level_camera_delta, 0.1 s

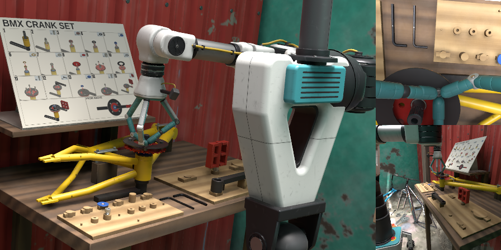R -70 405 1441, 0 100 0, -94 0 -34, 5, tips 0 -8 166, 9 5 167, -7 4 167. Base. Camera 531, 2 22 98, 99 -11 0

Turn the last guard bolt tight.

R499500500500436500505t500498500i501501500m497502500 B500500500
